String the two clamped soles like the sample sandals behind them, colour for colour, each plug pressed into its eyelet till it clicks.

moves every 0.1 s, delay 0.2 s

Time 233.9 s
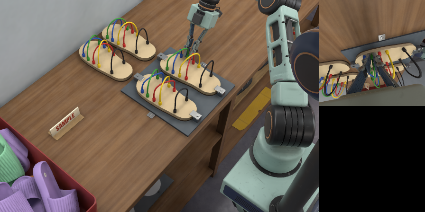C553 R535783526469587462579501438011e591686481

R500501501500500500500
R500499502500500499500
hold
hold
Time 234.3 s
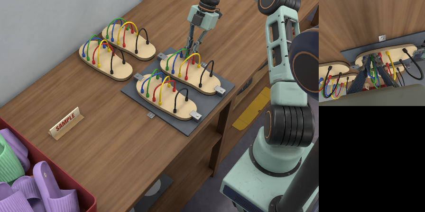C553 R535784527469587462578501438011e591687481

hold
hold
R501498500
hold
R500497500
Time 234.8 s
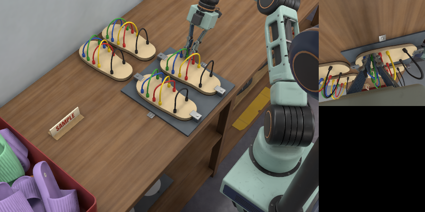C553 R535784526470587462579501438011e591687481

hold
hold
hold
R500499500
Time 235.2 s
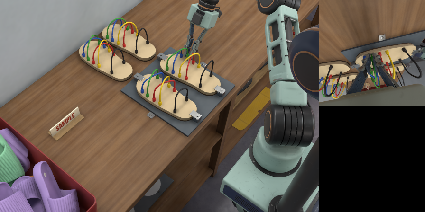C553 R535783526470587462579501438011e591686481

R500498500
R500497500
R500497500
hold
hold
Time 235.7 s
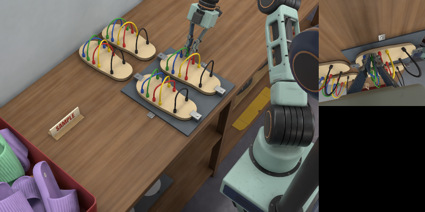C553 R535782526470587462579501438011e591686481

hold
R500501499
R499502498500500499500
R498502498
R498502498
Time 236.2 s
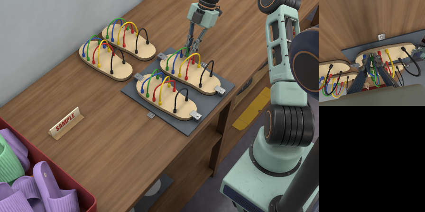C553 R535782526470587462579501438011e591685481

R499503499
R499505500
R500506500
R500505500
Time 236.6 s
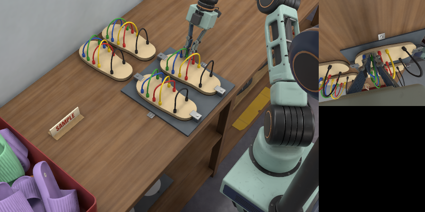C553 R534783525470588462579500438011e590685480

R500505500
R500506500501500499500
R501507499
R500501500500500500500
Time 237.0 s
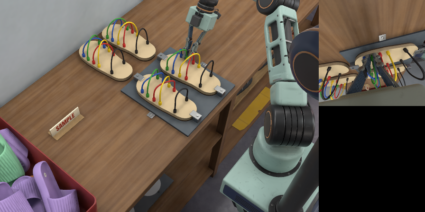C553 R534785526470588462579500438011e590686481

hold
hold
hold
hold
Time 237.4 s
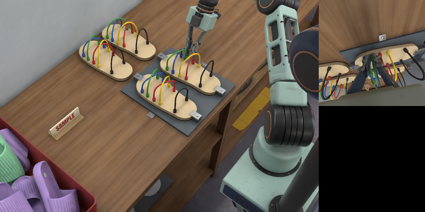C553 R534785526470588463579500438011e590686481

hold
R500501500500500499510
R500501500500500499506
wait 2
R500501500
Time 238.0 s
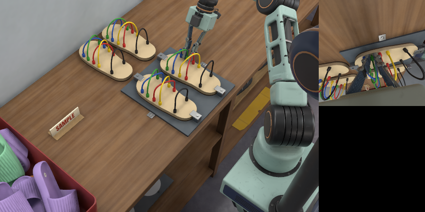C553 R534785525471588463578500438016e590686481

R500497500501500499500
R500490501502500498500
R500486501503500497500
R501489500503500497500
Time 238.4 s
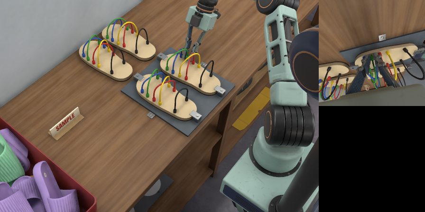C553 R534785526471588463578500438017e590685480

R501494501
R500497500
hold
R499500500
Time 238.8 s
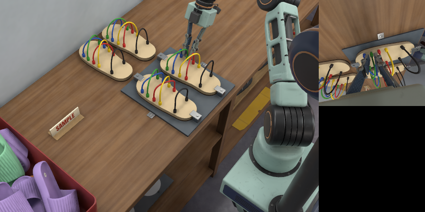C553 R534780526474591467578499438017e589680478

hold
R500501500500499500491
hold
R500500499
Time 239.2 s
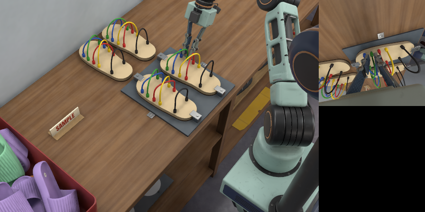C553 R534780526474591467578499438017e589680478

hold
hold
R500501500
R500503500
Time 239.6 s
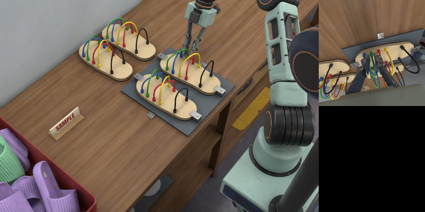C553 R534780526475591466579499439017e589680478

R500505500
R500505500
R501506500500500500497
R501507500
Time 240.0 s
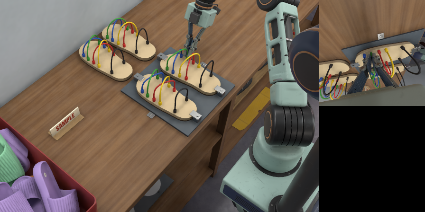C553 R534781526475591466579499439005e589681479

R501508500
R500509499
R500510499
R501510498
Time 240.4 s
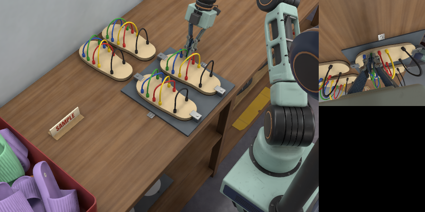C553 R534782526474591467579500439004e589682479

R501512498
R501514498
R501516498
R501518497
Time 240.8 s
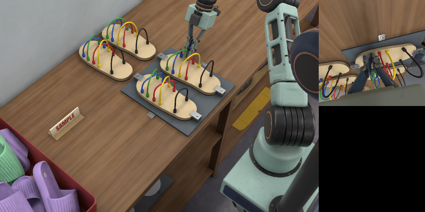C553 R534783526474591467579500439004e589682479

R499502501500500500500
R500501500500500499500
R499502500
hold
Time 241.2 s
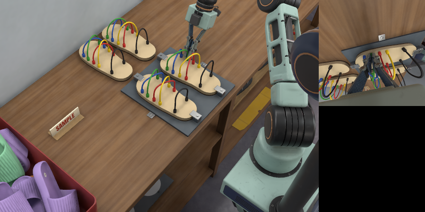C553 R534783526473590466579501439004e589682479

hold
R500502500
R500500500
hold
hold
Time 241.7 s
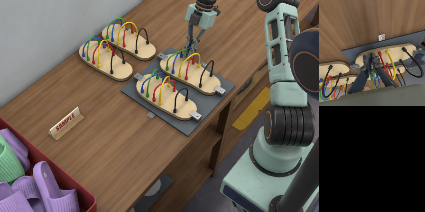C553 R534783526474591467579500439004e589682479

hold
R500501500500500500512
hold
hold
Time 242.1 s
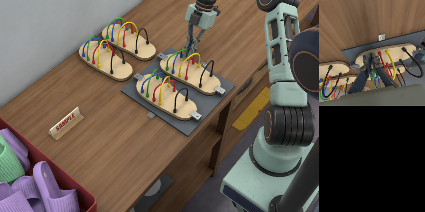C553 R534782526474591467579500439005e589682479

hold
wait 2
R504488505500500499500
R508474509501500499500
R507459509505500496500
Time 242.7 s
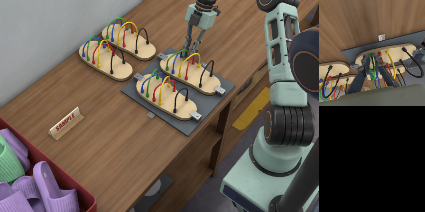C553 R534783526474591467579500439016e589682479

R504449505508500493524
R499443500511500492500
R497446496511500491500
R497452495509500493500
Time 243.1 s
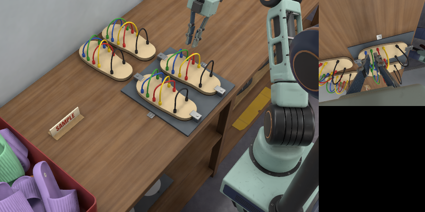C553 R537767529479594473579500438017e588672474

R497462495505500495500
R499473498
R499482500500500499500
R499491500500500500500
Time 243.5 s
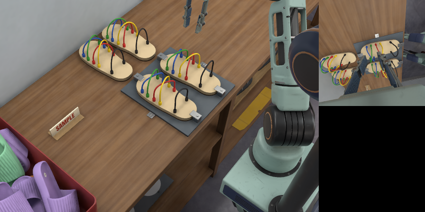C553 R536746527489598486579500438040e584656462

hold
hold
hold
hold
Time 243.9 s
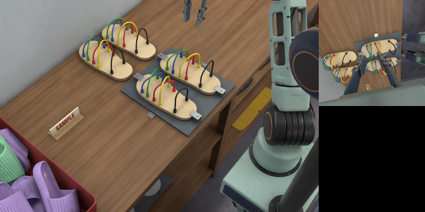C553 R535741527490599486579500438040e584655461

hold
hold
hold
hold
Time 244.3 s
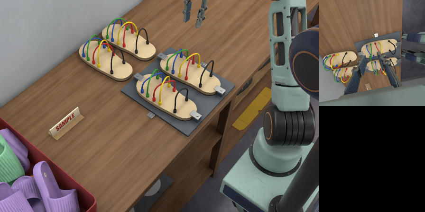C553 R535741527490599486579500438040e584655461

hold
hold
hold
hold
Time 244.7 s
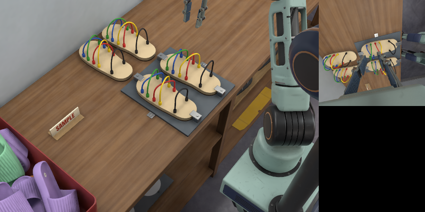C553 R535741527490599486579499438040e584655461

done
